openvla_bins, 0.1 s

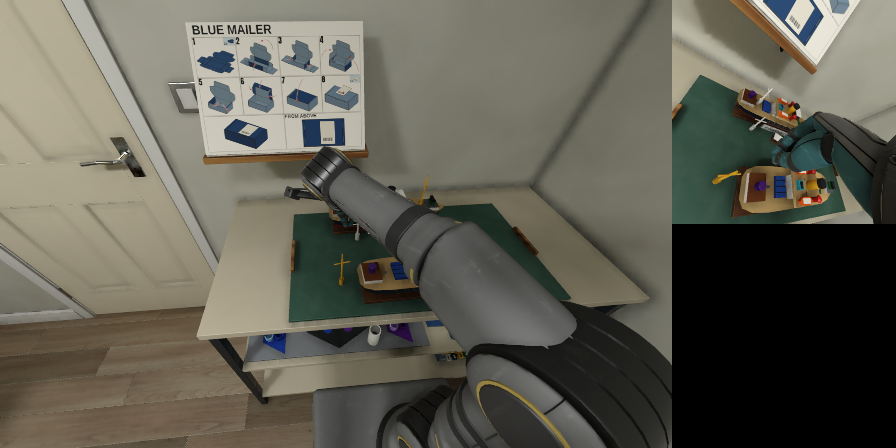R 23 -5 574, 0 72 69, 43 -62 65, 0, tips 12 37 104, 18 45 106, 3 43 105. Base. Head -5 44. Camera 645, 0 -73 -69

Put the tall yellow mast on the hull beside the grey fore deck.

128 128 128 128 128 128 2 127 123 129 128 133 129 128 126 126 128 128 128 128 128
